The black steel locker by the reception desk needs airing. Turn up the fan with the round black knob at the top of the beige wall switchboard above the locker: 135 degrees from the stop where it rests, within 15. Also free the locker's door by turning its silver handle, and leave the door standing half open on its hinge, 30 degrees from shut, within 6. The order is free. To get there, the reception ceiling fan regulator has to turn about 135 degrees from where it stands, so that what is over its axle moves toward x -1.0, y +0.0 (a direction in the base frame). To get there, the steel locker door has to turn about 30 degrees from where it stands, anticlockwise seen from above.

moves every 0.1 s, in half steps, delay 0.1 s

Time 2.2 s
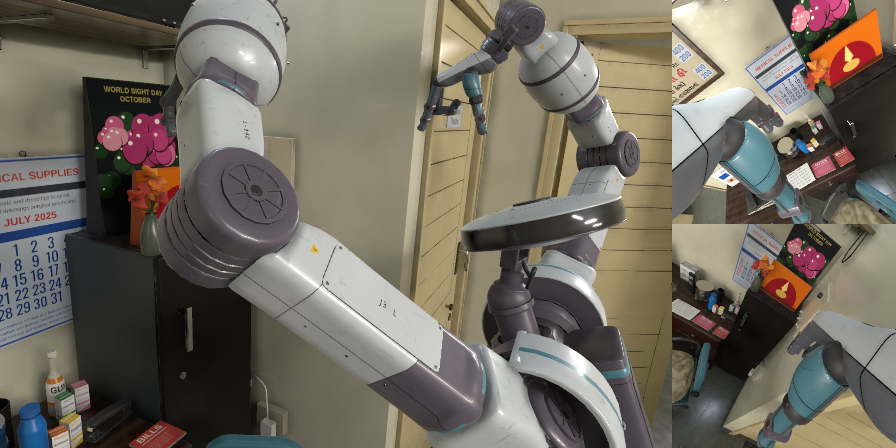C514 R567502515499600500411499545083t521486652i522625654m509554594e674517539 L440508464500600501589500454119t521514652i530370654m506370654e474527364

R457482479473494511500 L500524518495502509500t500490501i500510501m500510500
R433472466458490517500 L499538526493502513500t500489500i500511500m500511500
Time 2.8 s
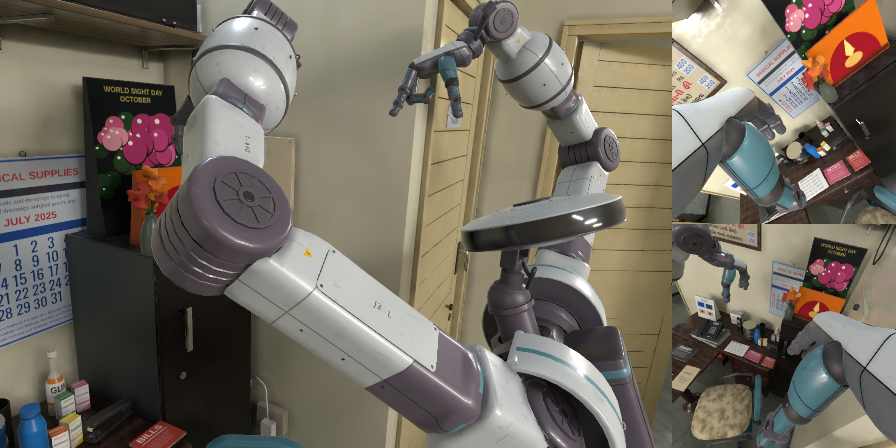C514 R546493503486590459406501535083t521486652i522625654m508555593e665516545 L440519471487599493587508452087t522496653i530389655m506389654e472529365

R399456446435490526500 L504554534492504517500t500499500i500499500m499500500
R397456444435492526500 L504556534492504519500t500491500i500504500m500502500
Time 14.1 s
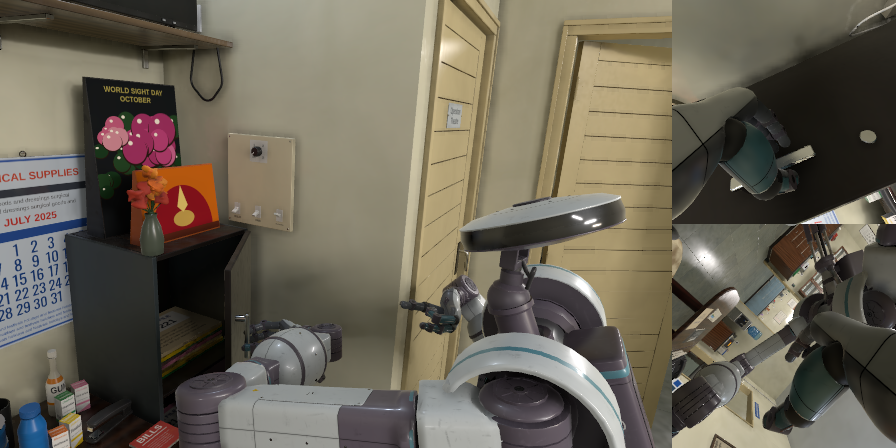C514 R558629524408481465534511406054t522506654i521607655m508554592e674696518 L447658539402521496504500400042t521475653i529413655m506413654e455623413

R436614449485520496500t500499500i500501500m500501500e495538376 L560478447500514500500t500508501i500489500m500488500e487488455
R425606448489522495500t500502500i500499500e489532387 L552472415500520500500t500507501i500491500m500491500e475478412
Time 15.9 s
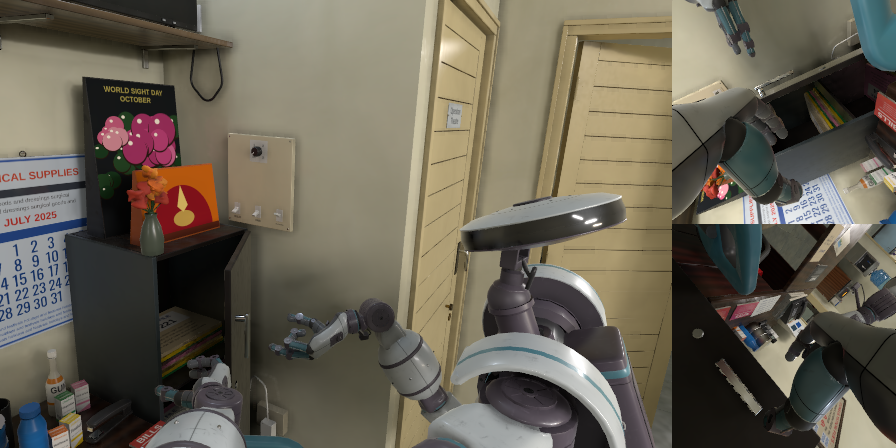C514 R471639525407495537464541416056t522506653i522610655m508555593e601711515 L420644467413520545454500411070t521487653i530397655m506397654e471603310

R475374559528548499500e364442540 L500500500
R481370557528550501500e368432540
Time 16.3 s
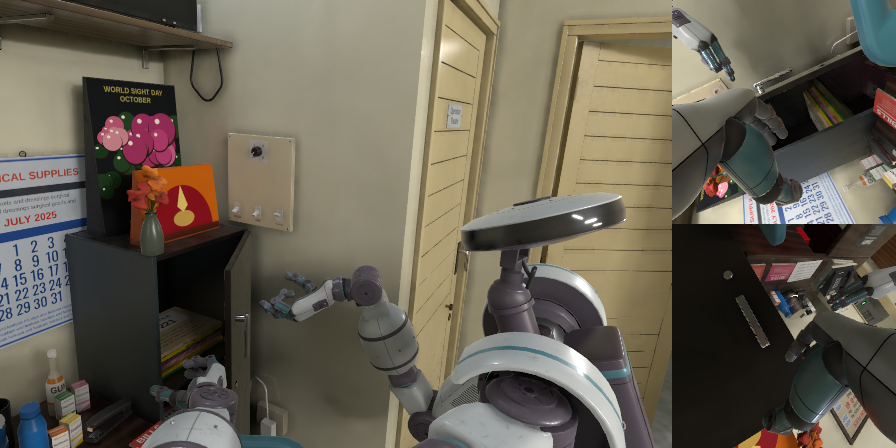C514 R465614538423486562442556440057t522506653i522610655m508555593e574700523 L419644467413520545454500411070t521487653i530397655m506397654e471603310

R475374559520546498500
R469374562520546496500
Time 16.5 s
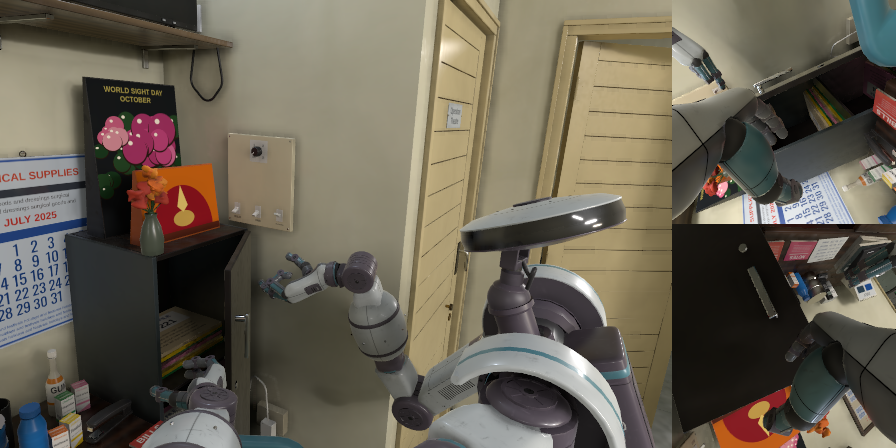C514 R464602543433481571434560454057t522506653i522610655m508555593e564691531 L419644467413520545454500411070t521487653i530397655m506397654e471603310

R459380561517542492500
R453382564515542490500e401376532
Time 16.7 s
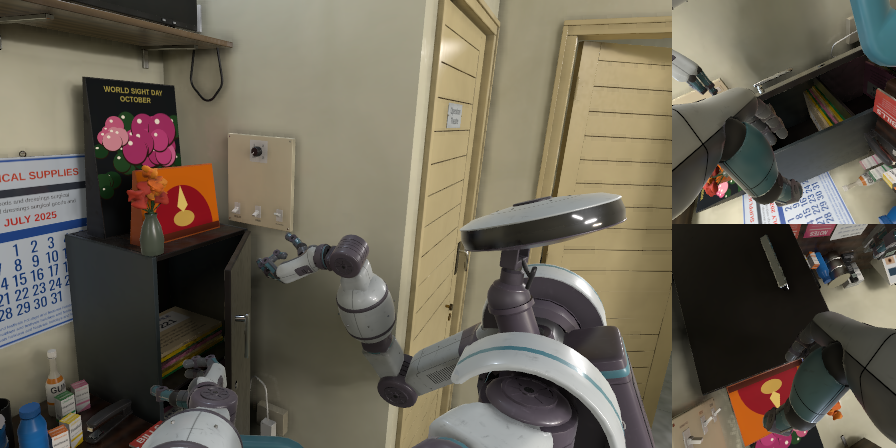C514 R461589549444476580429564469057t522506653i522610655m508555593e553679537 L419644467413520545454500411070t521487653i530397655m506397654e471603310

R446388571515540488500e412376525
R442392575517538488500e426376523
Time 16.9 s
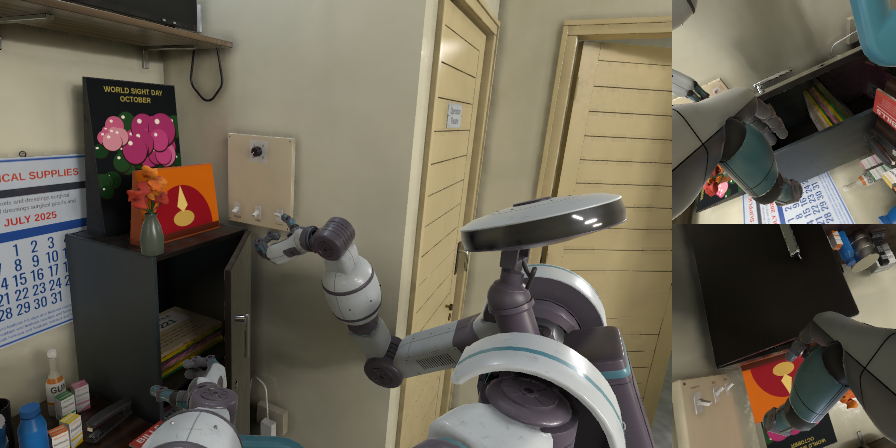C514 R457577556455474585428568483057t522506653i522610655m508555593e543667541 L419644467413520545454500411070t521487653i530397655m506397654e471603310

R441398581516536486500
R442404587514536484500
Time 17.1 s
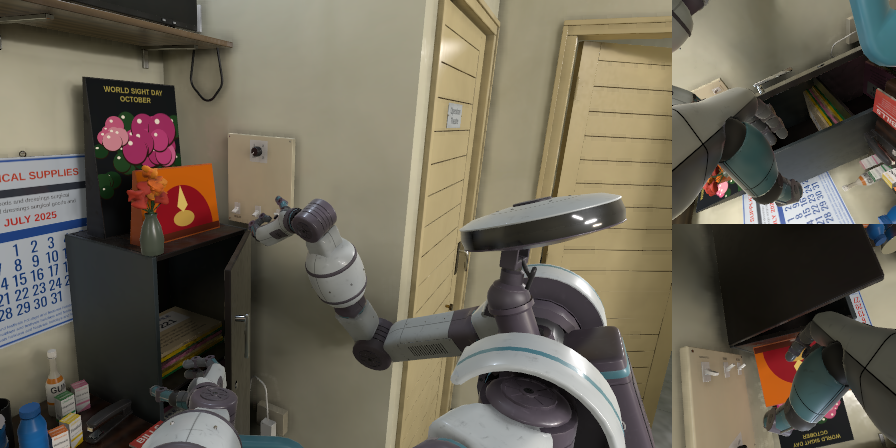C514 R451566563466471589430571497057t522506653i522610655m508555593e535655543 L419644467413520545454500411070t521487653i530397655m506397654e471603310

R444412591514534484500
R448420589514532484500
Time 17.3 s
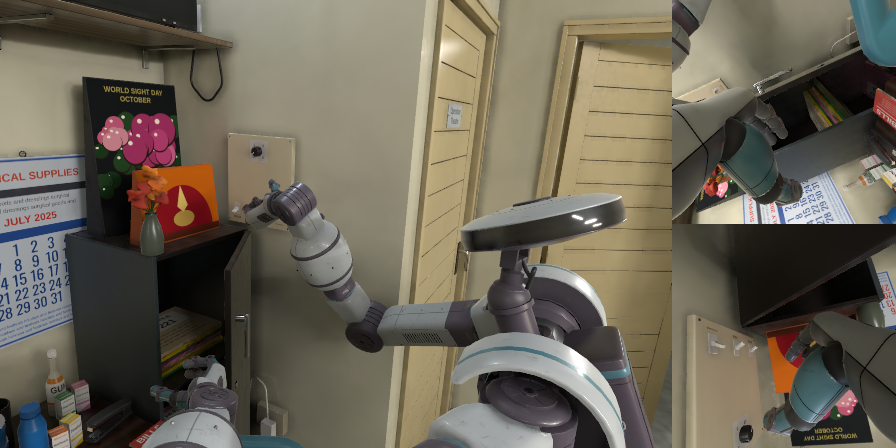C514 R446556571476467591434575509057t522506653i522610655m508555593e530642545 L419644467413520545454500411070t521487653i530397655m506397654e471603310

R460440573511526487500
R476458551507518491500
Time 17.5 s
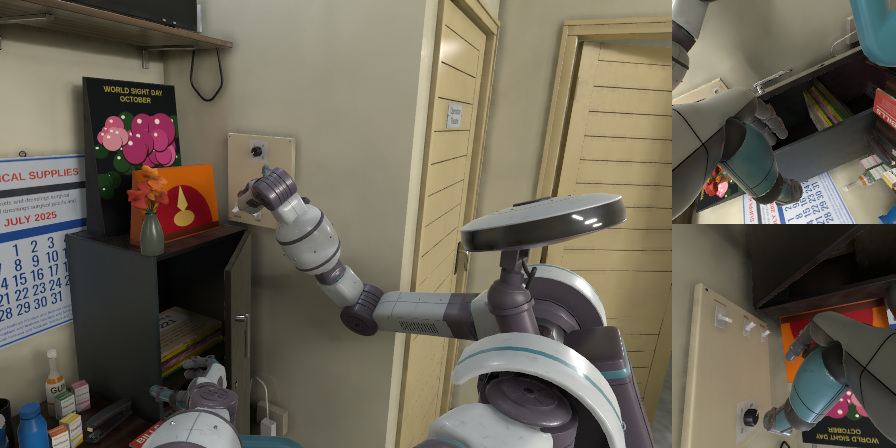C514 R441548580485464592440578521057t522506653i522610655m508555593e526631546 L419644467413520545454500411070t521487653i530397655m506397654e471603310

R489480527504508496500
R497490512
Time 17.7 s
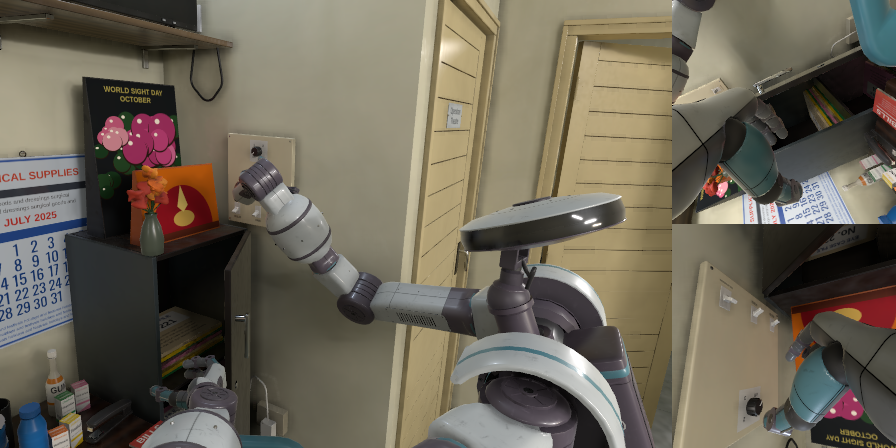C514 R438543585491462592445579527057t522506653i522610655m508555593e524624546 L419644467413520545454500411070t521487653i530397655m506397654e471603310

hold
hold
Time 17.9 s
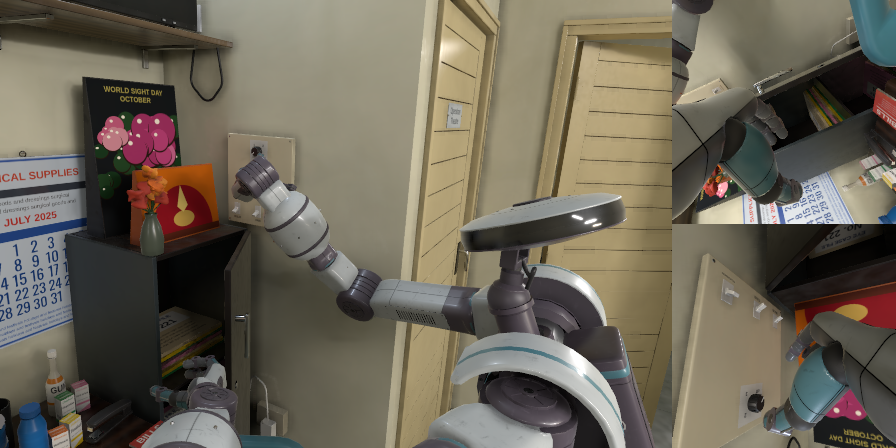C514 R437542587492461592446579528057t522506653i522610655m508555593e524623546 L419644467413520545454500411070t521487653i530397655m506397654e471603310

hold
hold
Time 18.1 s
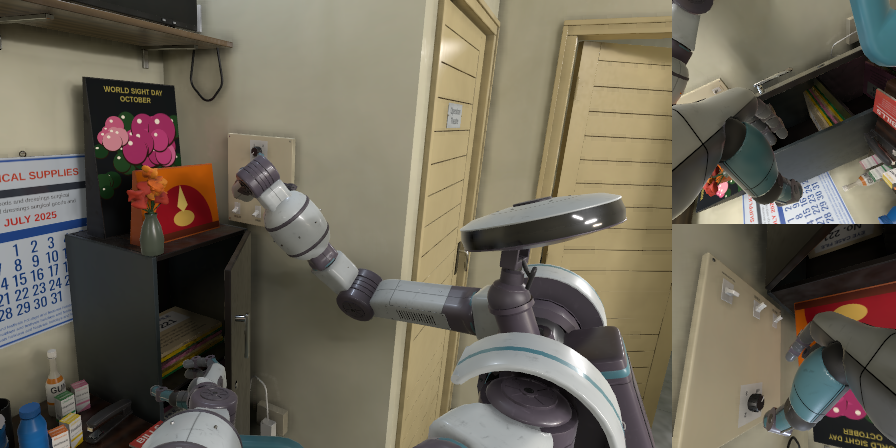C514 R437542587491461592446579528057t522506653i522610655m508555593e524623546 L419644467413520545454500411070t521487653i530397655m506397654e471603310

R495492513496504502500t500503500
R491480527492510503500t500507500i500497499
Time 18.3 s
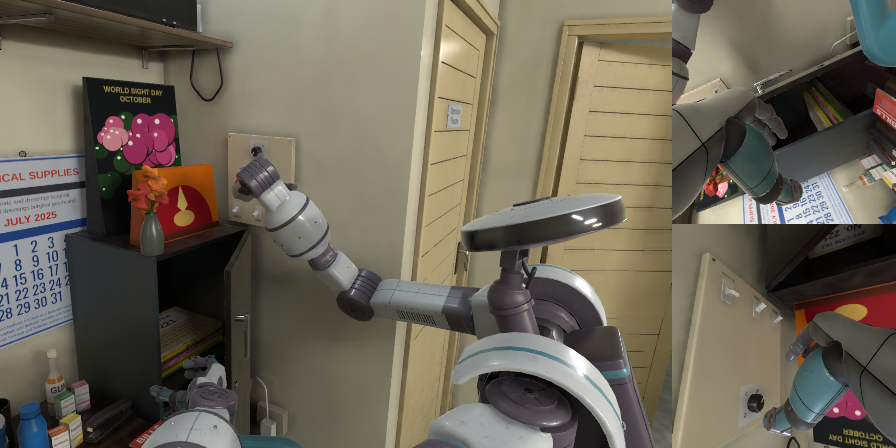C514 R437542587491462592446579528056t522506653i522610655m508555593e524623547 L419644467413520545454500411070t521487653i530397655m506397654e471603310

R485468544489516505500t500510500i500494499
R483462556487520506500t500512501i500491500
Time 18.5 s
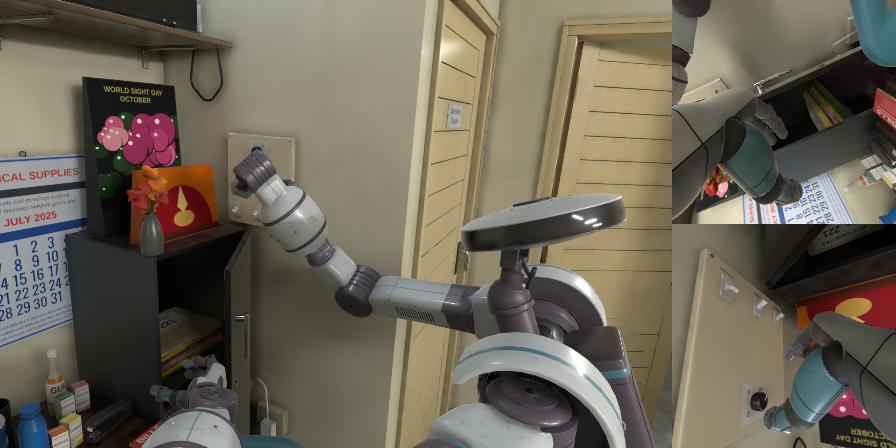C514 R437540591496464593446579528051t522510653i522608655m508555593e523620546 L419644467413520545454500411070t521487653i530397655m506397654e471603310

R485462564487520506500t500512500i500490500
R490466566489516505500t500510500i500489500
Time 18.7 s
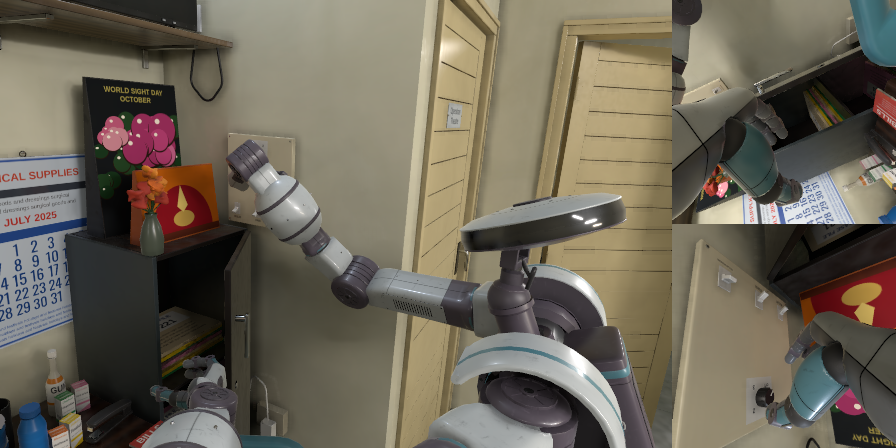C514 R435536597504469595446579528042t522517653i522603654m508555593e520612544 L419644467413520545454500411070t521487653i530397655m506397654e471603310

R497476559493510505500t500509500i500489500
R500480550494504503500t500508500i501489500
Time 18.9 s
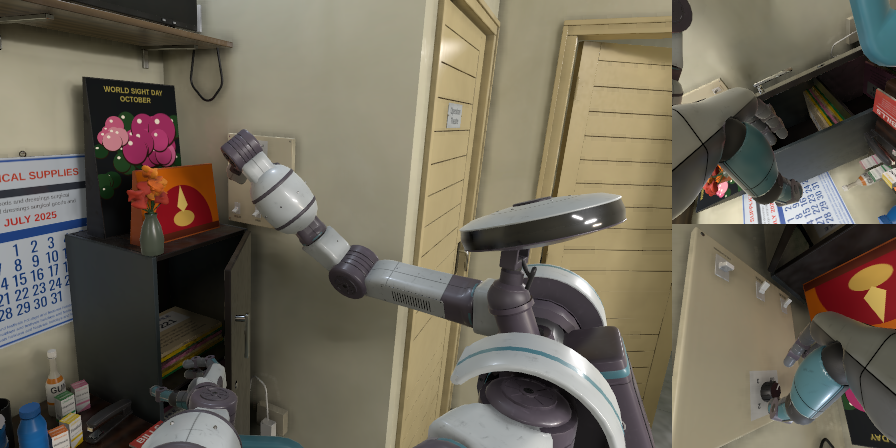C514 R434533603510473596446579528032t522523653i522596654m508555593e518604542 L419644467413520545454500411070t521487653i530397655m506397654e471603310

R502488534t500508500i501489500
R503492522500500500500t500509500i501489500
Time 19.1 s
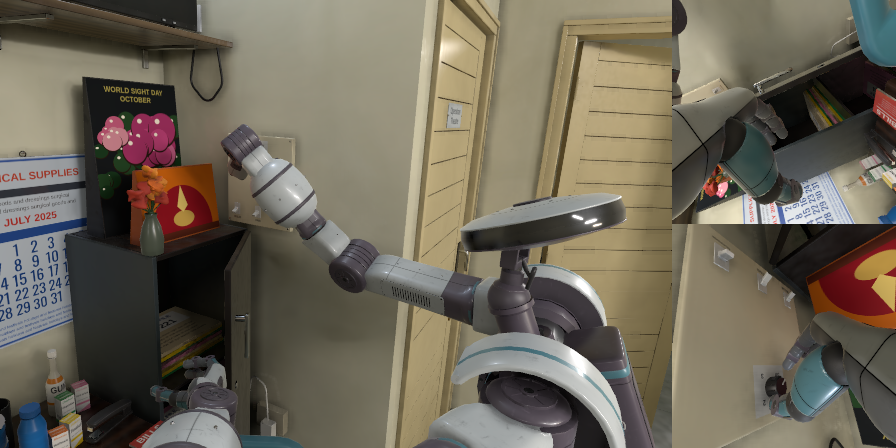C514 R435531608512474596446579528024t522528653i522590655m508555593e518600542 L419644467413520545454500411070t521487653i530397655m506397654e471603310

Rt500509500i501489500
Rt500501500i500499500
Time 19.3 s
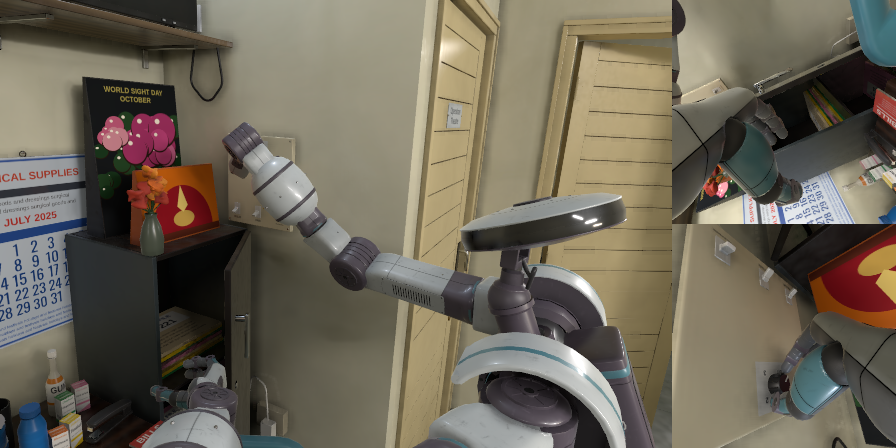C514 R435531609512474596446579528018t521531654i523583655m508555593e518598542 L419644467413520545454500411070t521487653i530397655m506397654e471603310

R498502502t501510497i501493497m500500497
Rt502521493i503483493m500499496
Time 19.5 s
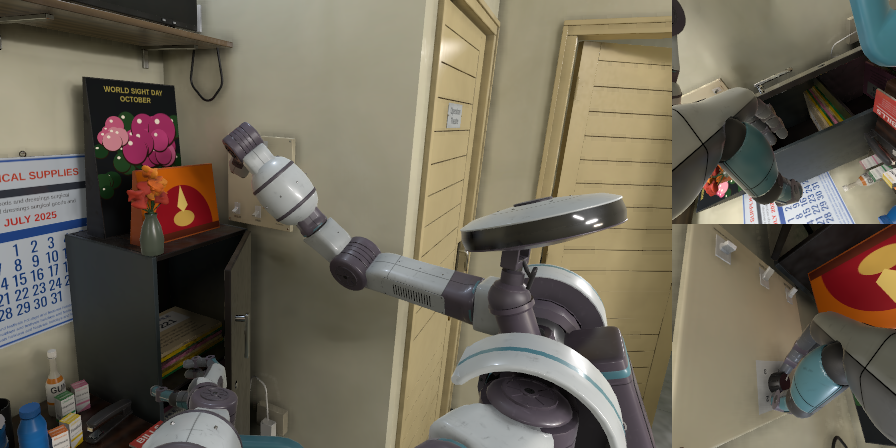C514 R435530609512474596446579528015t521532654i523580655m508555593e518598543 L419644467413520545454500411070t521487653i530397655m506397654e471603310

Rt503531489i504474490
R498502502500500502500t503529490m500500496
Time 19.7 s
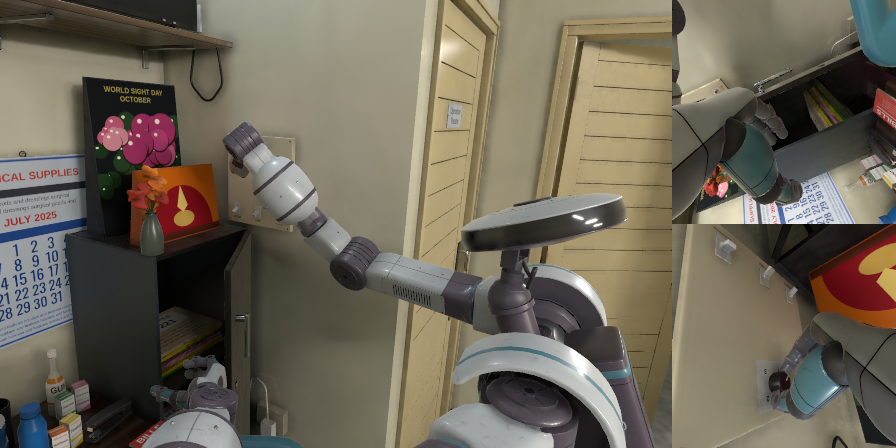C514 R435530610512474596446579528012t521533653i524577653m508554590e518598543 L419644467413520545454500411070t521487653i530397655m506397654e471603310

R496504502501502508500t504532490i505474491m500500496
R494504503504504518500m500500496
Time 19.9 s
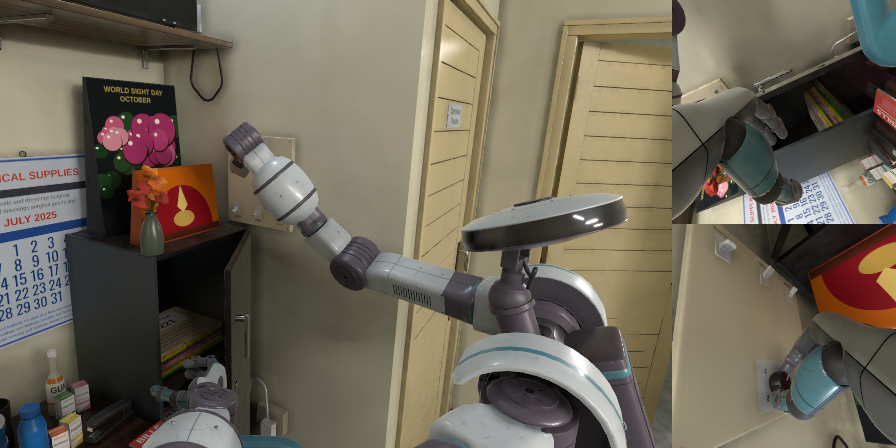C514 R435530610512474596445579528011t521534652i524577653m508554588e518598543 L419644467413520545454500411070t521487653i530397655m506397654e471603310

R492504503510506535500t504531489m500500496
R493504505516510548500m500500496
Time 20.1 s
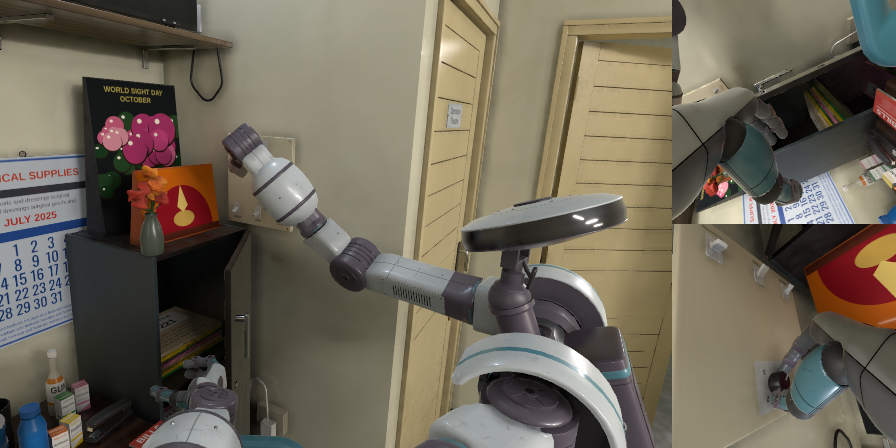C514 R435530609516473595440574530011t521534653i527576653m508554585e518599542 L419644467413520545454500411070t521487653i530397655m506397654e471603310

R493504505517510558500
R491502505518510564500t505532489m500500496
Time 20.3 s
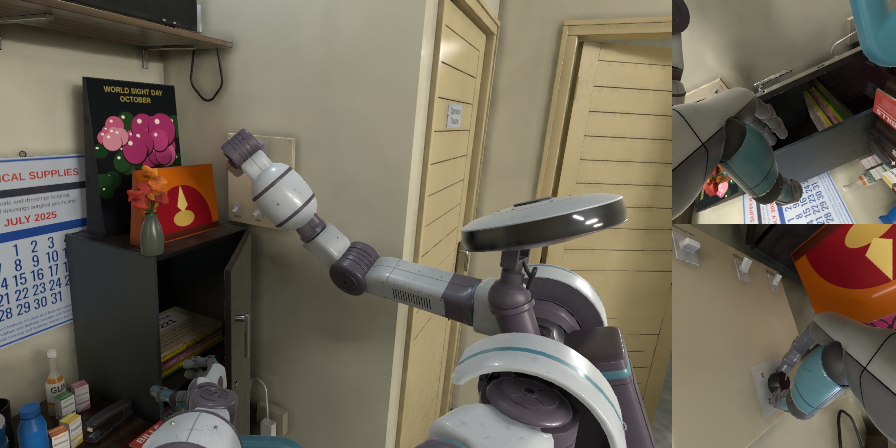C514 R435530610524472593429560536011t521534653i527576653m509554583e518602542 L419644467413520545454500411070t521487653i530397655m506397654e471603310

R491502505516508567500
R493502505516506565500
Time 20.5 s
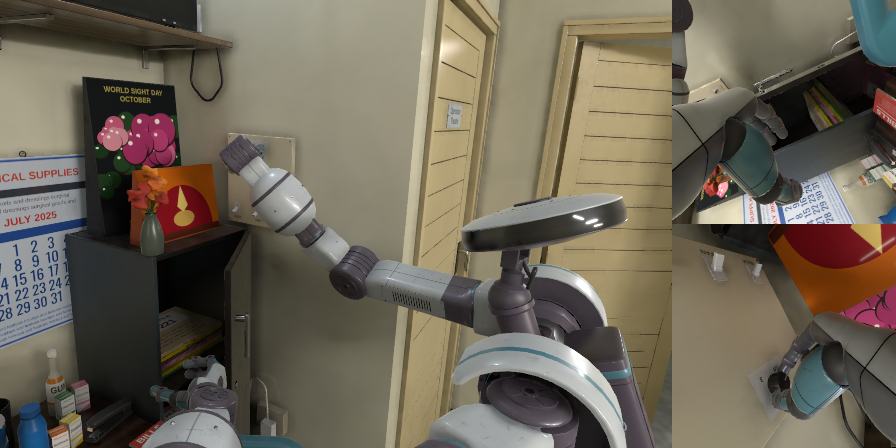C514 R435530610533473591418540542011t520533653i527576653m509554581e518605542 L419644467413520545454500411070t521487653i530397655m506397654e471603310

R493502505516504565500m500502498
R493500505516502567500
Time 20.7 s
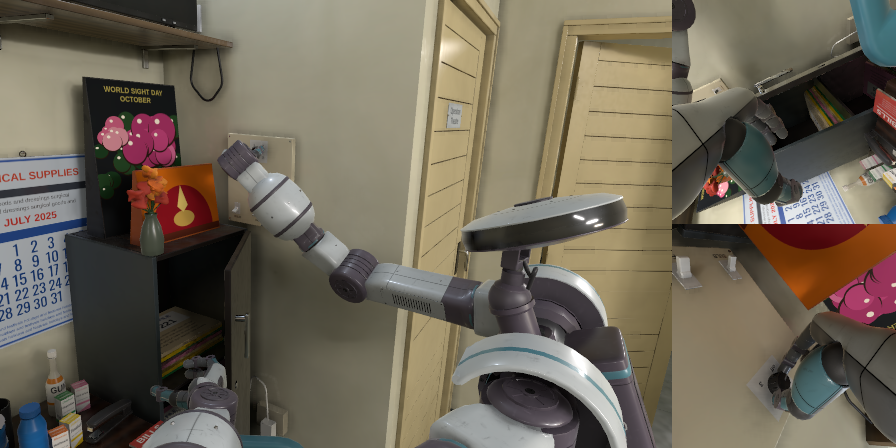C514 R435530610540477589412519544011t520534653i527576653m509554580e518607542 L419644467413520545454500411070t521487653i530397655m506397654e471603310

R492500503514500567500t507533489
R492500503514498567500
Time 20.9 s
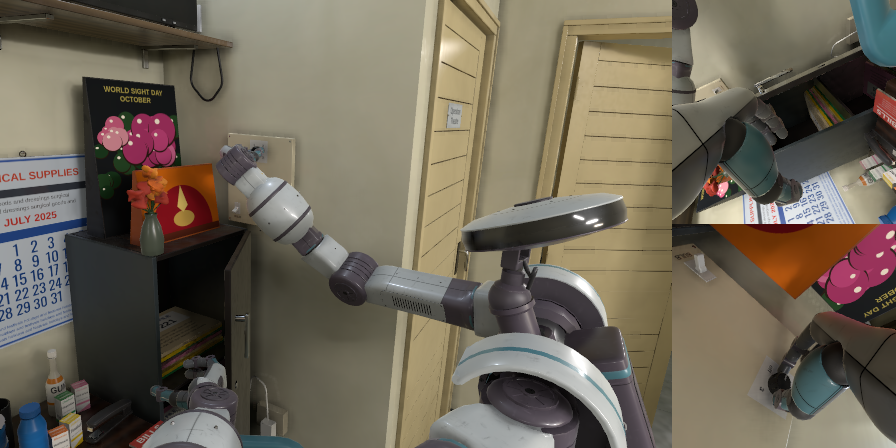C514 R435529610545483587411496545012t519534653i527576653m508556578e518609542 L419644467413520545454500411070t521487653i530397655m506397654e471603310

R494500503516496567500t509533489 L498502502
R494500503516494567500
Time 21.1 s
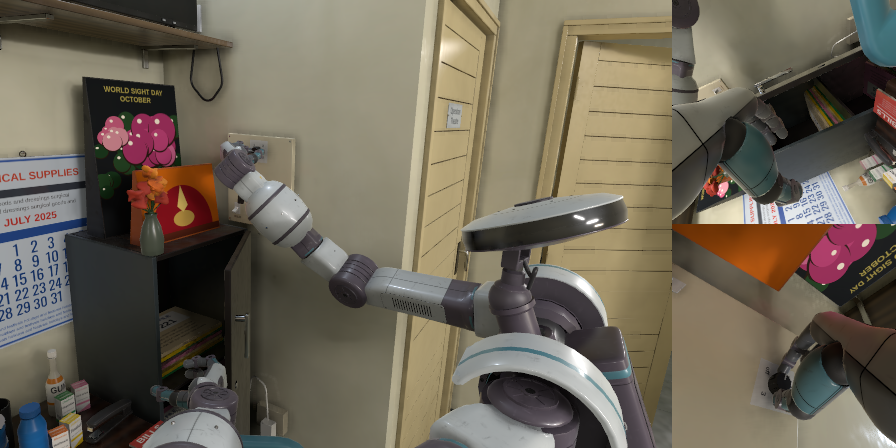C514 R435529610548489587414473544012t519534653i527576653m508556578e518610541 L420644467413520545454500411070t521487653i530397655m506397654e471603310

R494500503516492565500
R496500502518490564500t511533489i501476490
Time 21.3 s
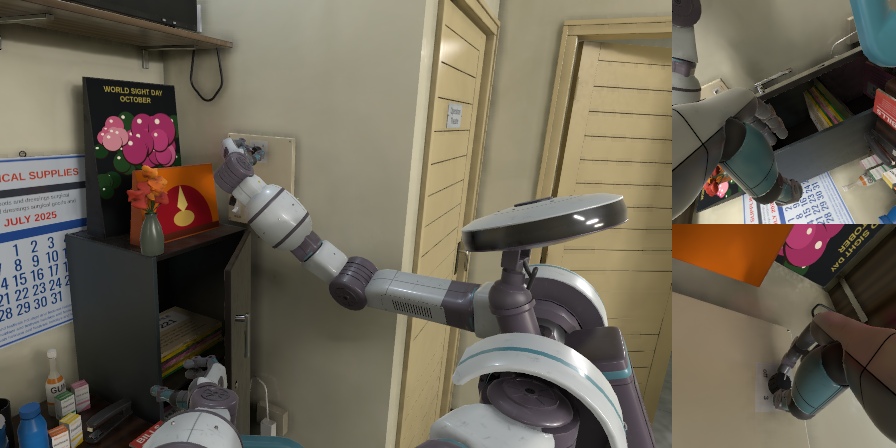C514 R435529609548496588422452540012t519534653i527575653m508556578e518612541 L420644467413520545454500411070t521487653i530397655m506397654e471603310

R496502502520488564500
R496502502520488564500
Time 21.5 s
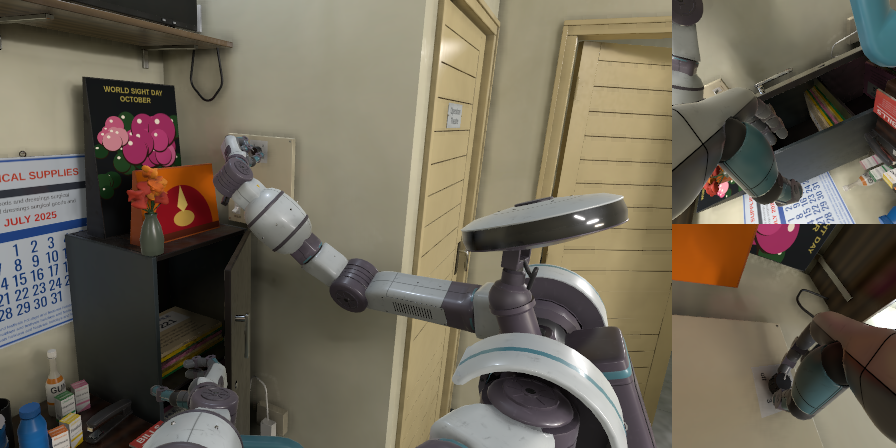C514 R435529609545501589434434534012t519534653i526576653m508556578e518614541 L420644467413520545454500411070t521487653i530397655m506397654e471603310

R498502502522486564500
R498502502523484562500
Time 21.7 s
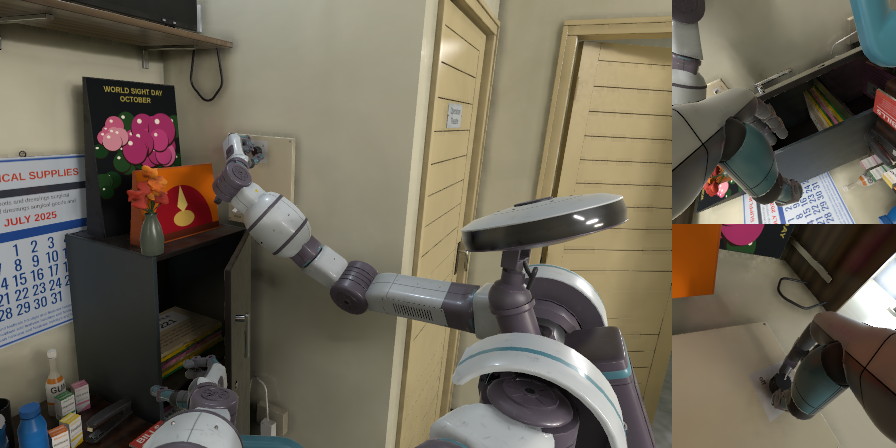C514 R435529609541504591449418527012t520533653i524576653m509556578e519615542 L420644467413520545454500411070t521487653i530397655m506397654e471603310

R498504502523482560500
R498504502523484556500
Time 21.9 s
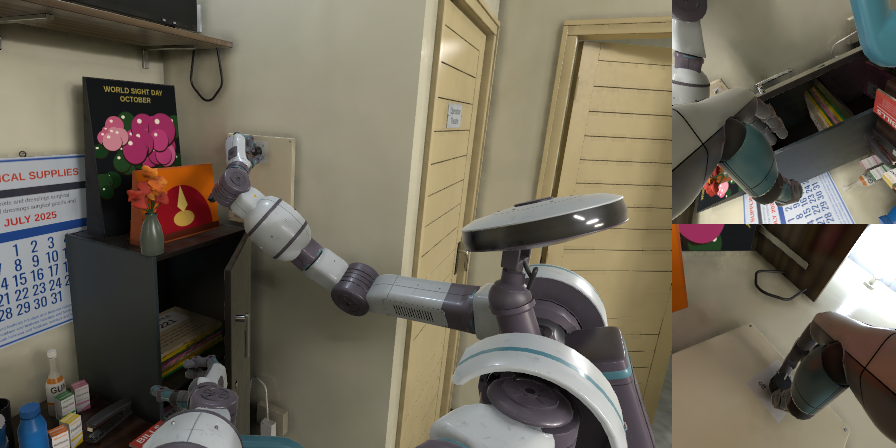C514 R436529609535505594466407517012t520533653i524576653m509556578e520617542 L420644467413520545454500411070t521487653i530397655m506397654e471603310

R496504502519488542500
R494504503513492527500
